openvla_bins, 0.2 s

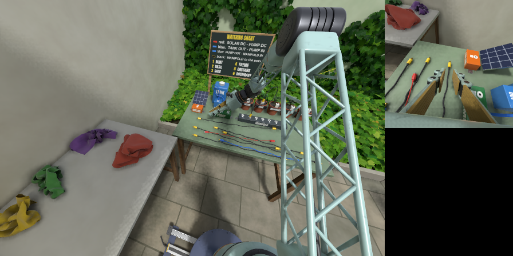R 164 -130 1058, -69 36 63, 24 -71 67, 26. Base. Camera 782, 0 -69 -73

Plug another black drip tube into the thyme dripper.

118 130 135 130 123 132 38 128 128 128
